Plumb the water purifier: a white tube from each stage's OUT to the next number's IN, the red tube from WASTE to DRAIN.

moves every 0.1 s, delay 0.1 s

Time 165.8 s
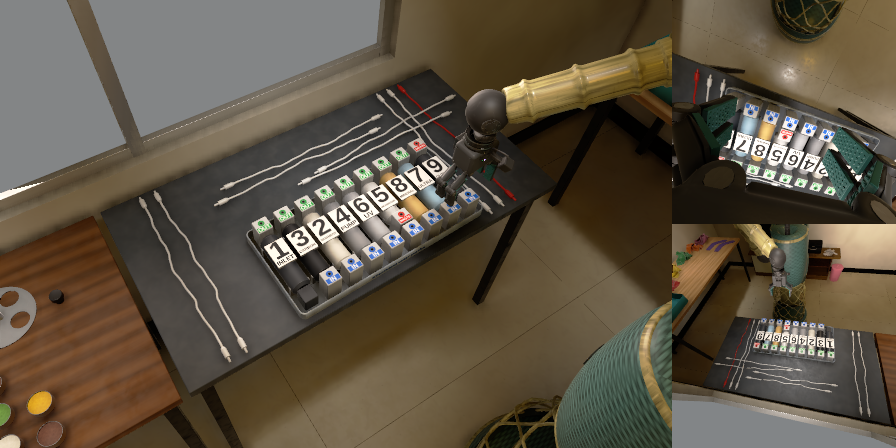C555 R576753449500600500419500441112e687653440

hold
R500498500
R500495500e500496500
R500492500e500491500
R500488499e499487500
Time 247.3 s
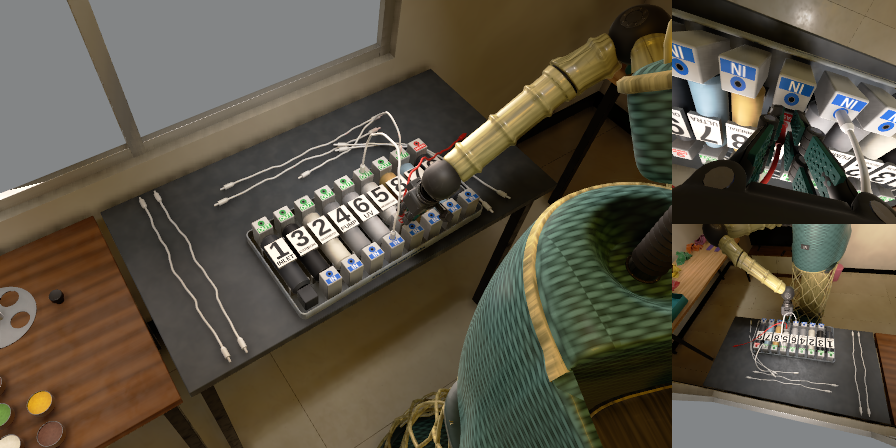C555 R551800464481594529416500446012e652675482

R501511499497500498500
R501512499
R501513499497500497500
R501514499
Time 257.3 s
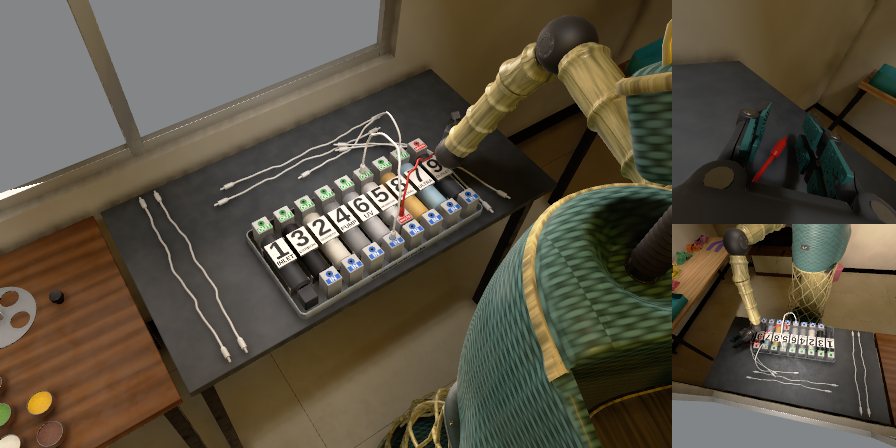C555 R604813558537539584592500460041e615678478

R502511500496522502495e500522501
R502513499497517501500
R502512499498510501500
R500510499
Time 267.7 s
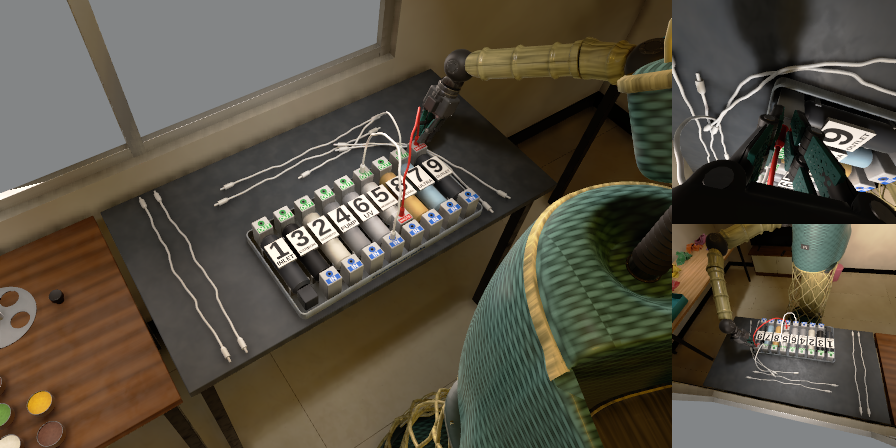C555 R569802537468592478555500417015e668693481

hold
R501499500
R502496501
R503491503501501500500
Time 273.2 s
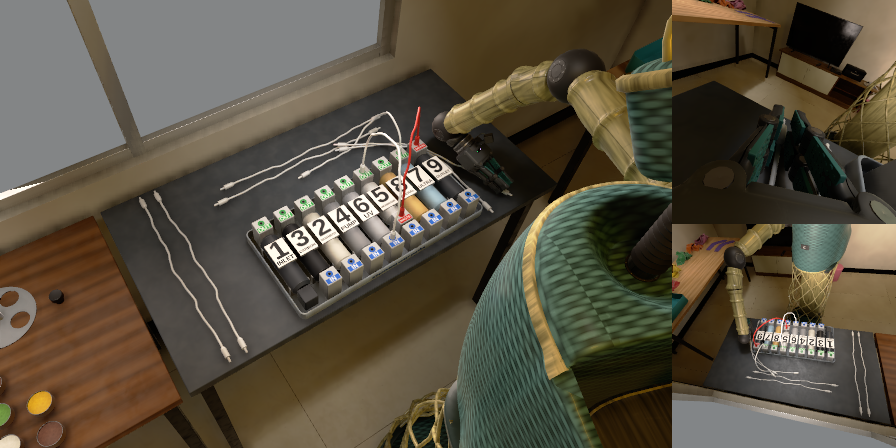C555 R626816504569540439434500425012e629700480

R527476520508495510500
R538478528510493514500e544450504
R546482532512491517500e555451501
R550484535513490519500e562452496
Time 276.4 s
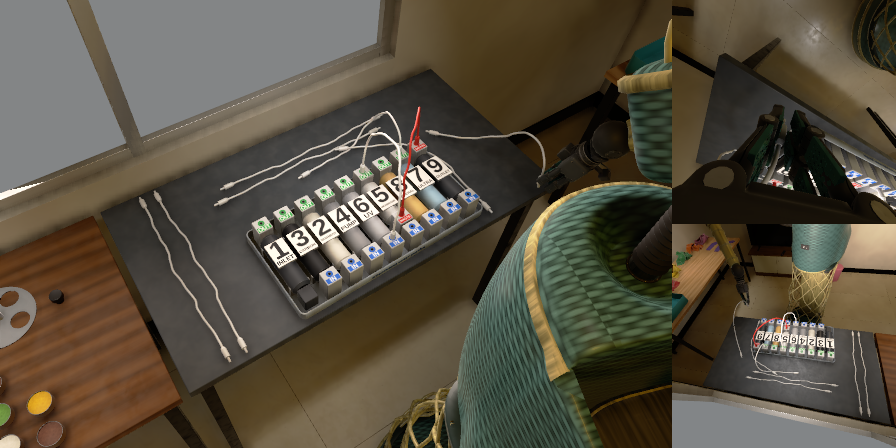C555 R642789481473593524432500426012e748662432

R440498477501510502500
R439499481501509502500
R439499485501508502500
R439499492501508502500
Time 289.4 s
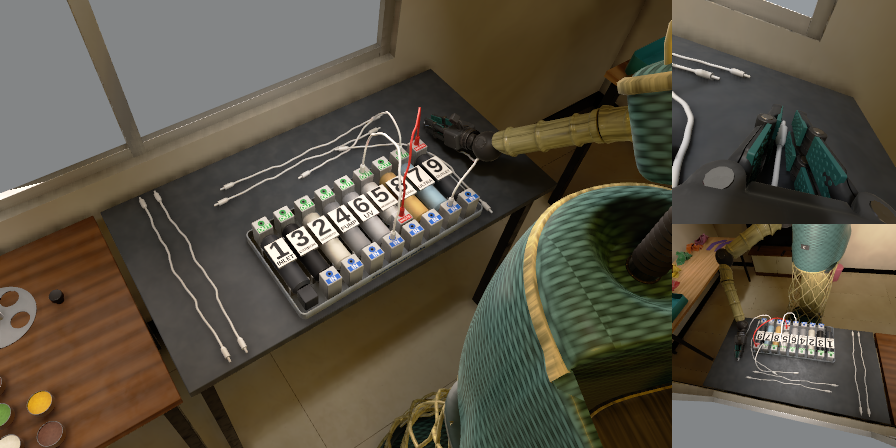C555 R582821567446537575581500558013e688722471

hold
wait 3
R501498500
R501493500
R498484499500498500500
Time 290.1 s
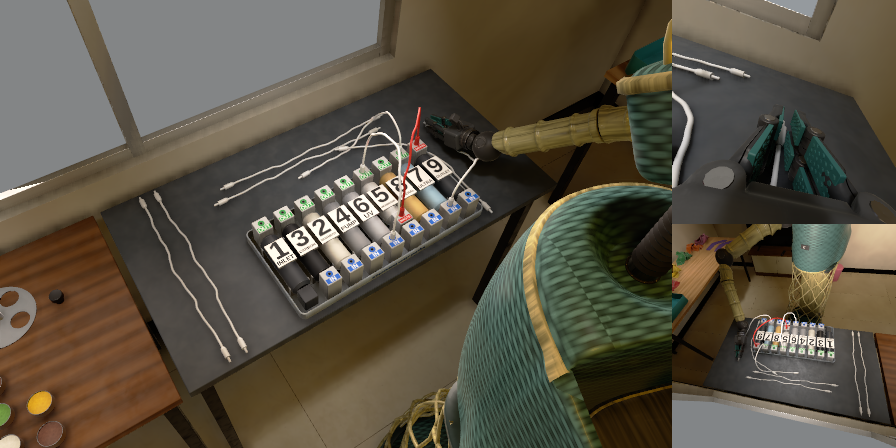C555 R582821567446538575581500558012e688721471

R496476496500495500500
R492467492499490499500
R488464488499485499500
R488471489499485500500
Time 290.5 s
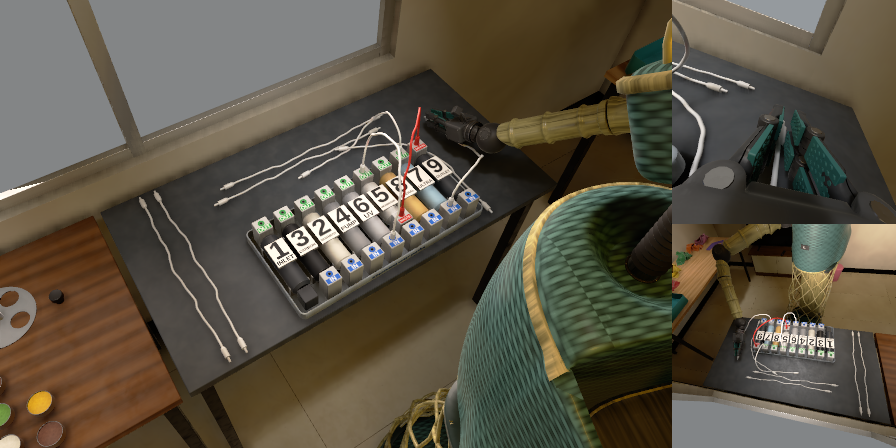C555 R581811565441538571577500564012e692715471

R490481491500487500500
R491486491500489500500
R491486491500489500500
R491486491499489499500
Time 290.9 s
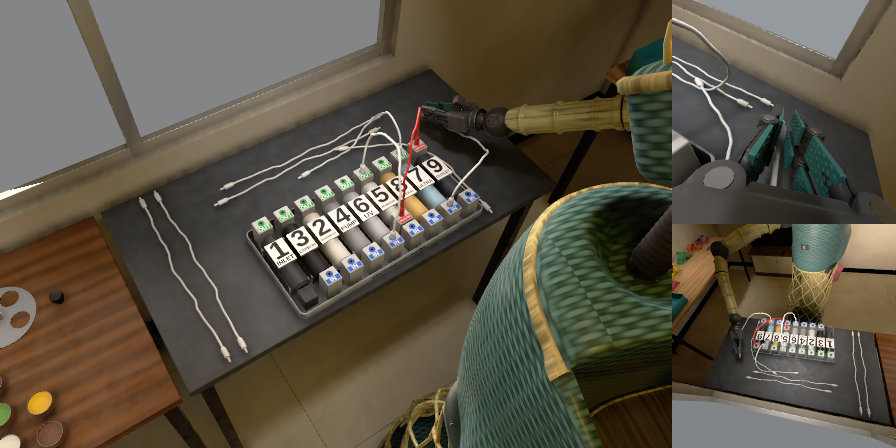C555 R576801561428539558563500578012e699715468

R492485491499489499500
R489480487499486499500
R485473484499482498500
R480467481499479497500
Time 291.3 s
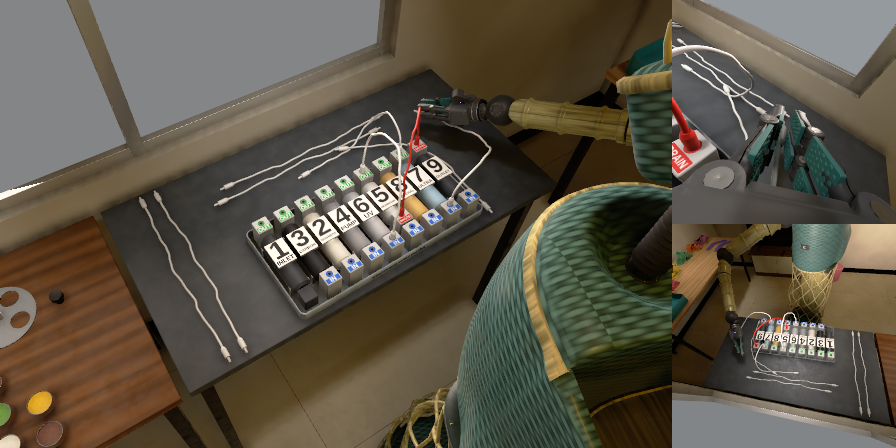C555 R571794557420542543547500588012e705731460

R474460477499476495500
R470458473498474493500e481484516
R466459470498474490500e474476521
R463464468499475488500e467469525
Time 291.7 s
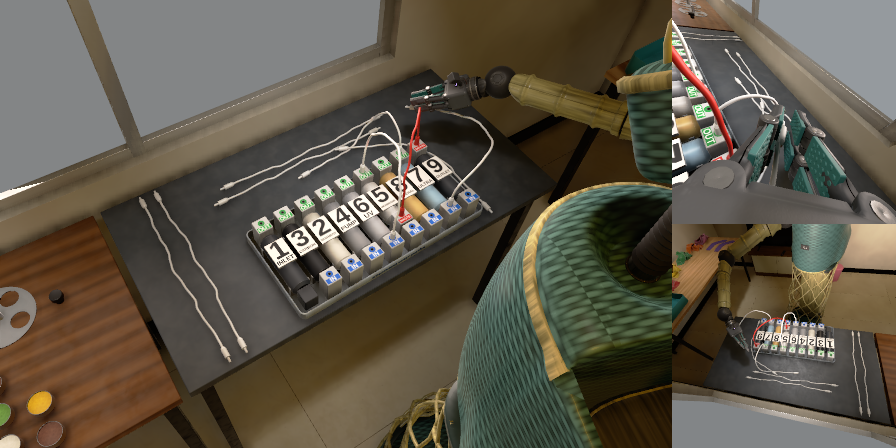C555 R562778548414549513515499599012e701731462

R460470466501475484500e460462527
R458476463503476480500e453458527
R456481461505478477500e446453526
R456484459508481475500e443448523
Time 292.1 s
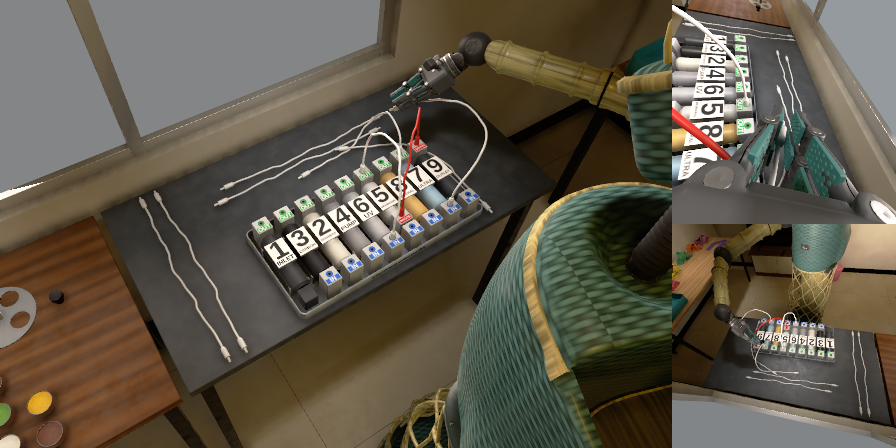C555 R546766533427567485479499598012e685717473

R457486459510484473500e437447519
R459488460512487472500e431448514
R460496462514490472500e426448508
R463506464516492472500
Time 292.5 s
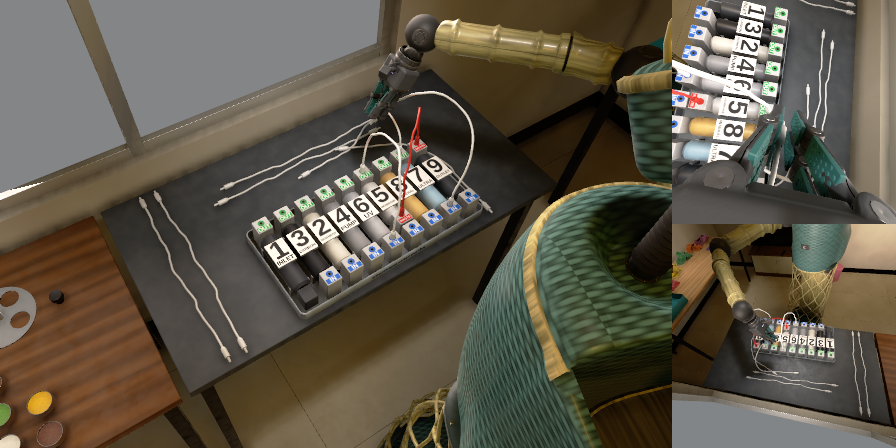C555 R528760517463591482455500589012e659695482

R466517467516495472500e420465494
R469527470517497474500e418481489
R472538473516498475500e419495483
R476542476515498478500e423502479
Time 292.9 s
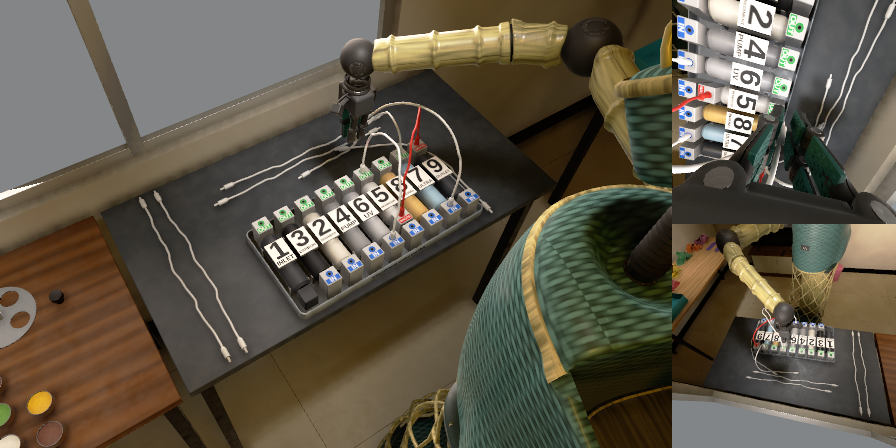C555 R513767503504600502447500585012e625681481

R482546481512499483500
R488541489508500489500e455517483
R495535494504500494500
R500527498
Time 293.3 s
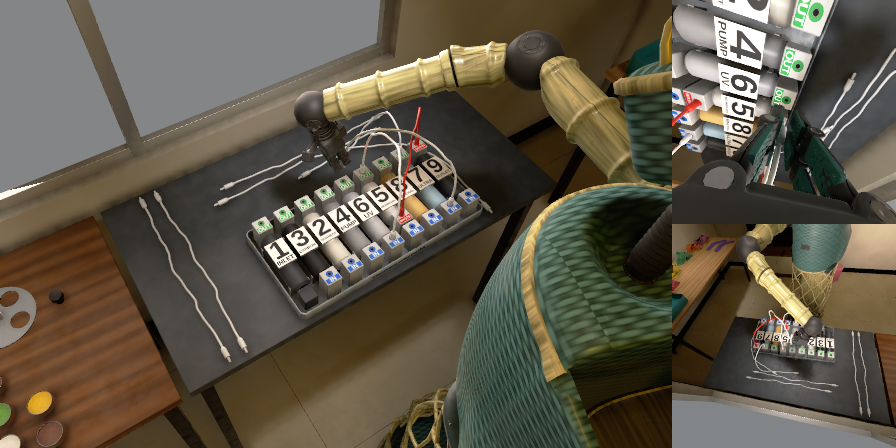C555 R505785495530594519446500584012e598685473

R500516500e498511498
R500509499e502508500
hold
hold
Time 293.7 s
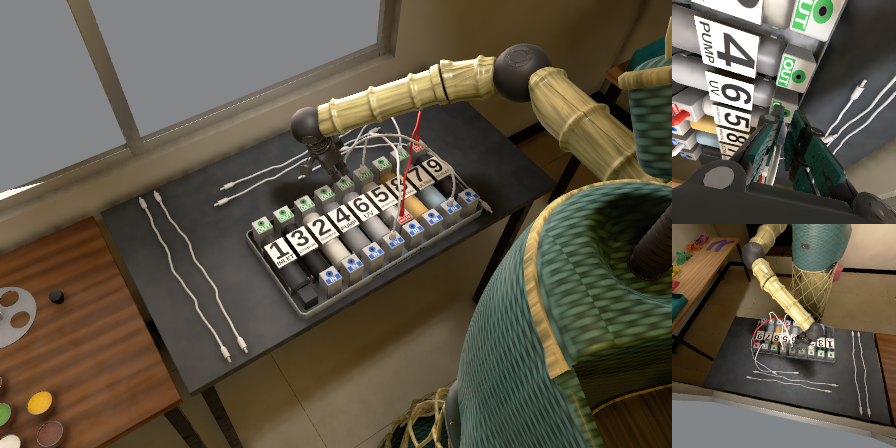C555 R505793495531593520446500584012e595690471

hold
hold
hold
hold
R499501501
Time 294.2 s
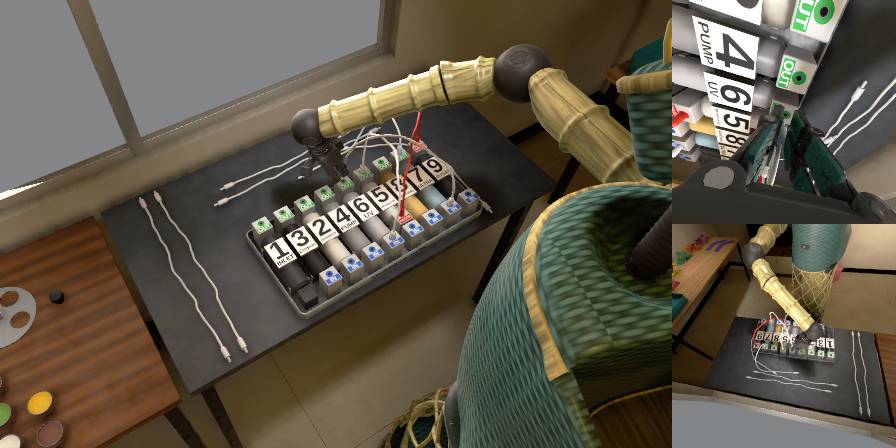C555 R505794495531593520446500584012e595690471

R499504501
R500505501
R500505501
R500505501
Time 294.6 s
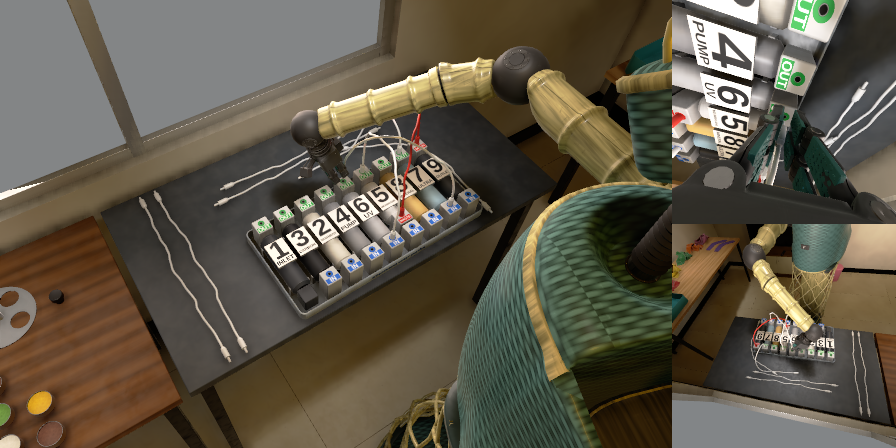C555 R505795495531593520446500584012e594691471

R500506500
R500506499
R500506499
R500505500
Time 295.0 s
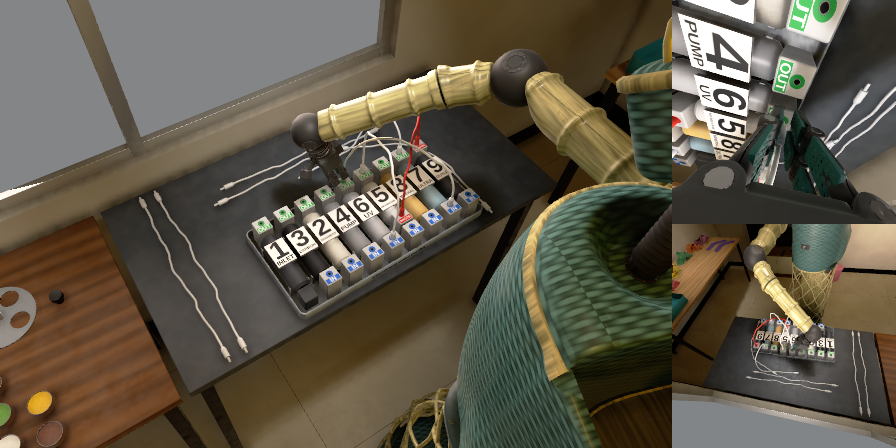C555 R505798495531593520446500584012e594693471

R500505500
R500506500500500501500
R500507500499500502500e504509502
R500508500
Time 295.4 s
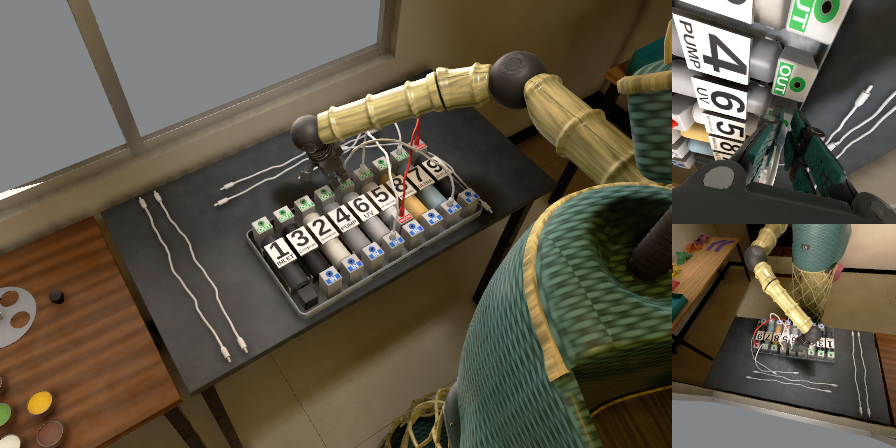C555 R505799495531593520446500584012e593694470

R500508500
R499509499499499502500
R499510499
R499510500498500502500
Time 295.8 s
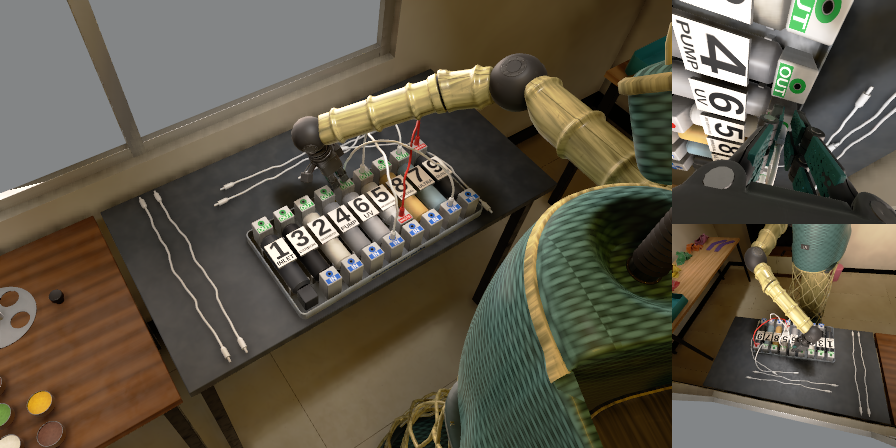C555 R505800495531593521446499584012e594695470

R499511500
R499511499
R499511499
R500512499498500503500
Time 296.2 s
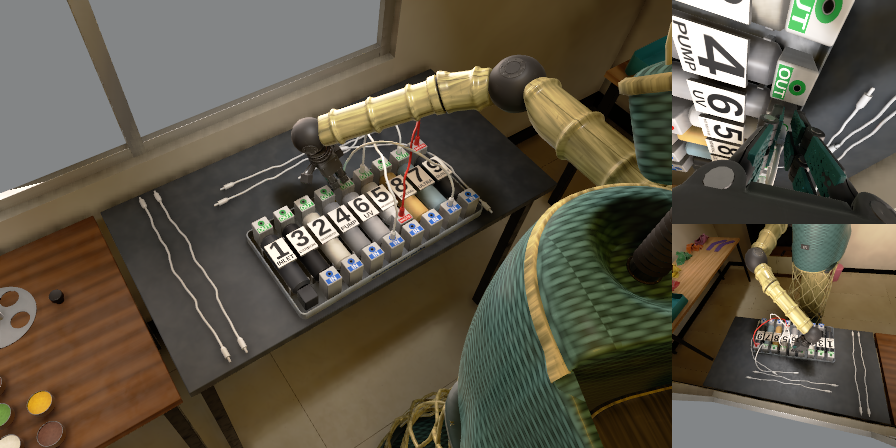C555 R505801495531593520446500584012e593696470

R500514499
R500515500
R500517499
R500518499
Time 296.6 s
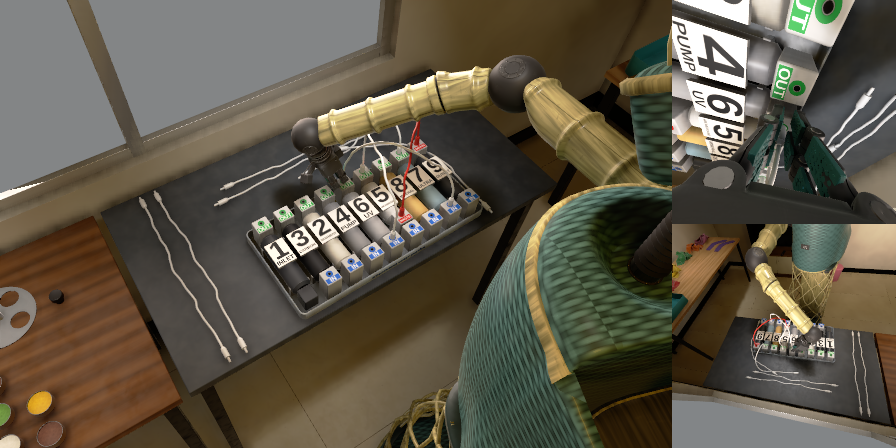C555 R504801495531593521446499584012e593696470

R500520499
R499502502500500500500
hold
hold
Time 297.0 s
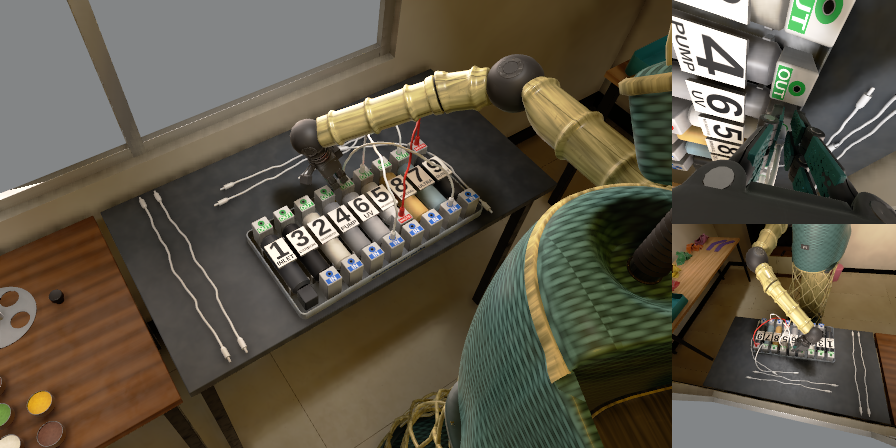C555 R504801495532592521446500584012e592695470

hold
hold
hold
R499500501
